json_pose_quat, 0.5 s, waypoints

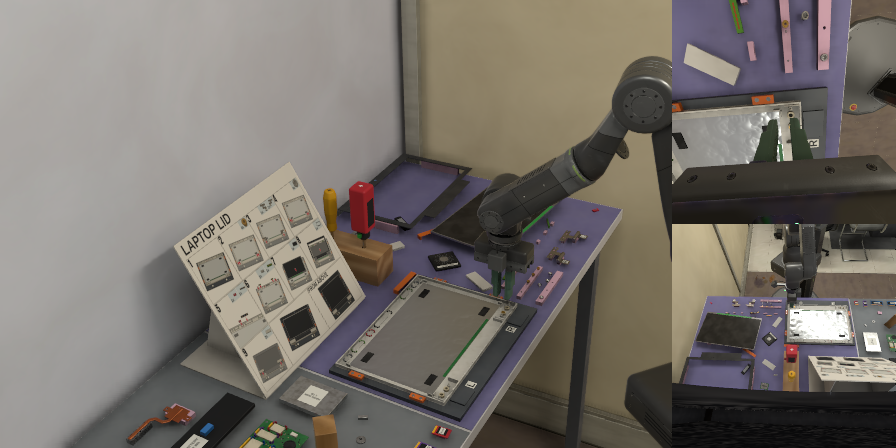R 408 266 56, 0 0 -100, -79 -62 0, 14. Base. Camera -906 1013 1142, 82 -25 -52, -33 -94 -7
{"arm": {"position": [0.408, 0.266, 0.056], "rotation": [0.001, 0.899, -0.438, -0.002], "gripper": 0.014}, "base": [0.000, 0.000, 0.000]}

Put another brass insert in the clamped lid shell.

{"arm": {"position": [0.467, 0.174, 0.056], "gripper": 0.020}}
